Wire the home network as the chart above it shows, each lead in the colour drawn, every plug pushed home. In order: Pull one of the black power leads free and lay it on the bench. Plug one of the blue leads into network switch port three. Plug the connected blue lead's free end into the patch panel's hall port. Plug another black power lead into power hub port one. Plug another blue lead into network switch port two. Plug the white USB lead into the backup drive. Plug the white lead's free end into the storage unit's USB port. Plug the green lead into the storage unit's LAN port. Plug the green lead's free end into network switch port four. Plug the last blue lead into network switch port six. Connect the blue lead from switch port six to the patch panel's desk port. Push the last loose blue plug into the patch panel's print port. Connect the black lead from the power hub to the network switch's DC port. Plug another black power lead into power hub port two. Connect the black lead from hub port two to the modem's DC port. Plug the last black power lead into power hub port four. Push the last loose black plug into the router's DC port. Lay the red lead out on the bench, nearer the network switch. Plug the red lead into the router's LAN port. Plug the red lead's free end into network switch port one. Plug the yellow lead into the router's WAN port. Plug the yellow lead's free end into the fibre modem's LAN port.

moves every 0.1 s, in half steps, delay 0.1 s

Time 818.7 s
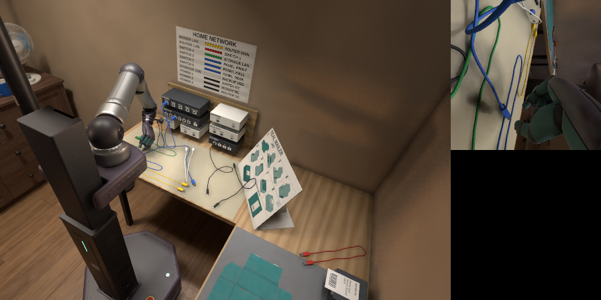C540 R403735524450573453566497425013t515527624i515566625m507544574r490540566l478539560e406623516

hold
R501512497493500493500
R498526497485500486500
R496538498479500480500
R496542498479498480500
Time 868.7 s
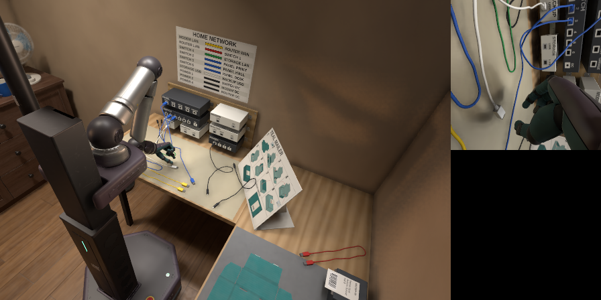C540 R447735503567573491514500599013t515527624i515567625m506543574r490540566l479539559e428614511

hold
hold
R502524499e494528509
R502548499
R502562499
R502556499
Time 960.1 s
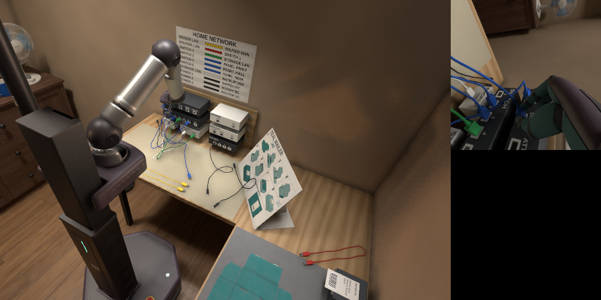C540 R437693572522574564408494539003t517535624i516561626m507545563r490543556l478542551e453584478

Rt500496500i499504500
R501498497t499493500i500505500m500500502r500499502l500499501
Rt498493500i500505499m500497504r500500504l501497503
Rt499496500i500502499m500500505r500499504l500499504
R498494494t499499500m500500504r500497504l500499503
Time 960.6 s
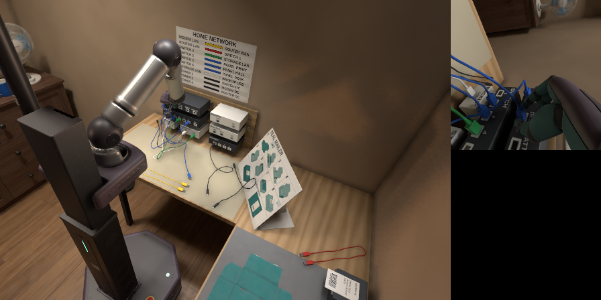C540 R437693572522574564408494539012t516527624i515567625m507543566r490543559l478540553e453583478

R494478480i500499500m500500503r500497504l500501504
R488460462500496500500m500500502r500499505l501499504
R487452436500486500500m500500502l501499504
R489458418500472500500m500500502r500500502
R495474416498460501500m499500502r500500501
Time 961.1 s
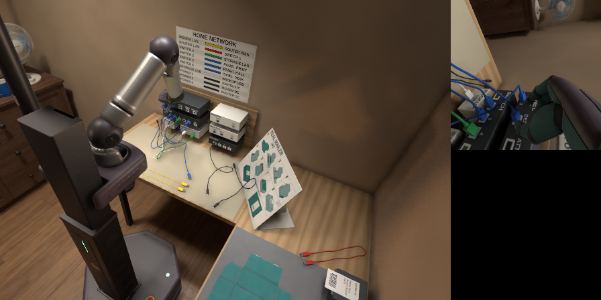C540 R435687566520574565407494535013t516527624i515566625m507544570r490540565l479539559e450577471

R498488426498454501500m499500502
R501498438497450499500m500500502
R501502446497448499500m500500502e496504508
R503504449497448499500m500500502e497508514
R502504450497448499500
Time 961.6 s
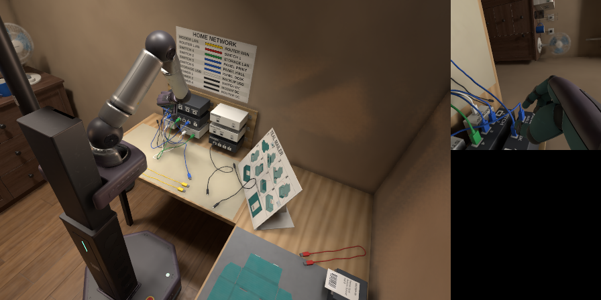C540 R434685553498574567400495504013t516527624i515566625m506543573r490540566l479539560e449575469

R503504452497450499500
R503502452497450499500
R504502453497450499500
R504504453499448498500
R502504454499448498500
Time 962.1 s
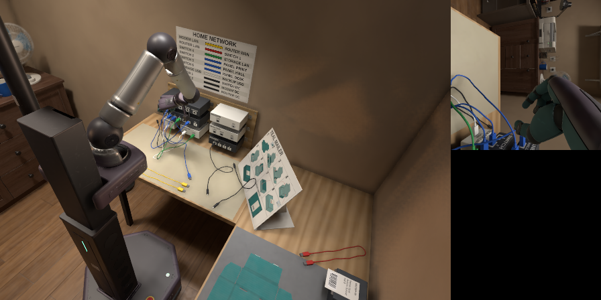C540 R433686543476575561405495469013t516527624i515566625m506543574r490540566l479539560e451578472

R502504454499448498500
R502504454499450498500
R505506455499450498500
R508506455499450498500
R509508457499448498500
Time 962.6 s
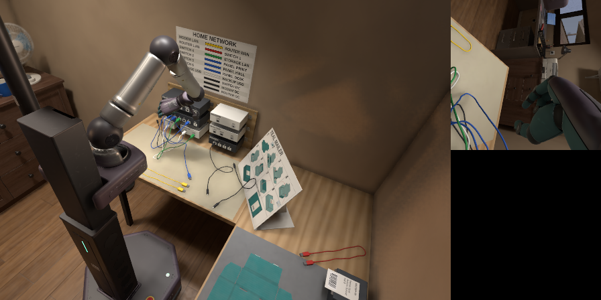C540 R434687533456576549422496437013t516527624i515566625m506543574r490540566l479539560e452581476

R512510458499448498500
R513510459499448498500
R514512461499450498500
R517512461499450498500
R521514464501450497500e502520520
